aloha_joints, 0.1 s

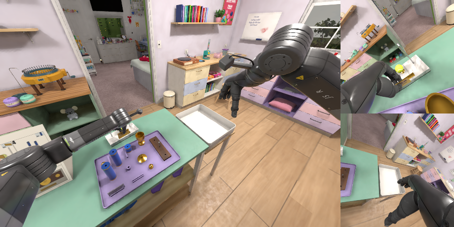R joints 97 50 -63 113 -106 100 -123, 457 -210 380, 0 0 -100, 100 0 0, 96, tips 15 -12 123, 21 106 124, 4 106 125, -13 107 122, -28 104 102. L joints 66 39 -72 85 30 -87 86, 591 292 94, 4 5 -100, -73 -68 -6, 0, tips 15 -40 124, 23 -52 126, 5 -52 124, -10 -42 56, -22 -42 51. Torso joints 335. Base. Head 0 37. Camera 87 1 620, 79 1 -61, 1 -100 0
[1.153, 0.679, -1.256, 1.477, 0.527, -1.522, 1.506, 0.00, 0.015, -0.040, 0.124, 0.023, -0.052, 0.126, 0.005, -0.052, 0.124, -0.010, -0.042, 0.056, -0.022, -0.042, 0.051, 1.700, 0.879, -1.092, 1.971, -1.858, 1.744, -2.155, 1.00, 0.015, -0.012, 0.123, 0.021, 0.106, 0.124, 0.004, 0.106, 0.125, -0.013, 0.107, 0.122, -0.028, 0.104, 0.102, 0.335, 0.000, 0.000, 0.000, 0.007, 0.638]

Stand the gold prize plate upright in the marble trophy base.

[1.148, 0.630, -1.256, 1.320, 0.500, -1.427, 1.472, 0.00, 0.017, -0.058, 0.116, 0.021, -0.041, 0.121, 0.005, -0.043, 0.120, -0.010, -0.043, 0.056, -0.021, -0.041, 0.051, 1.700, 0.879, -1.091, 1.972, -1.857, 1.745, -2.154, 1.00, 0.015, -0.012, 0.123, 0.021, 0.106, 0.124, 0.004, 0.106, 0.125, -0.013, 0.107, 0.122, -0.028, 0.104, 0.102, 0.335, 0.000, 0.000, 0.000, 0.007, 0.638]
